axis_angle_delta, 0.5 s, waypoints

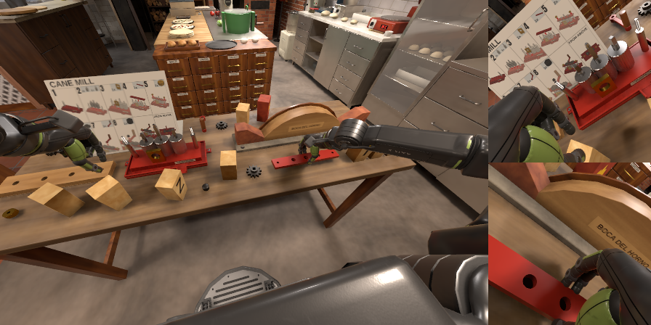R 472 -364 840, -1 0 -100, 100 -1 -1, 37, tips 15 20 124, 25 73 125, 6 73 125, -10 43 56, -22 42 51. L 444 273 1007, 1 0 -100, -100 0 -1, 10, tips 15 -29 124, 15 -64 125, 6 -43 74, -10 -41 66, -21 -39 59. Base. Camera 99 -20 1317, 64 -15 -76, -23 -97 0

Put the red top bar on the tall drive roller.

right position: 0.0 0.0 17.5; rotation: -0.19 -0.96 0.21 0.2; gripper: 2.3; thumb: 0.4 4.2 -1.7; index: -0.3 -2.4 -0.7; middle: -0.1 -2.2 -0.9; ring: 0.0 0.0 0.1; little: 0.0 0.0 0.0
left position: -0.1 0.0 0.0; rotation: -0.33 -0.91 0.24 0.1; gripper: 0.9; thumb: 0.0 0.0 0.0; index: 0.0 0.0 0.0; middle: 0.0 0.0 0.0; ring: 0.0 0.0 0.0; little: 0.0 0.1 0.0
base: 0.0 0.0 0.0
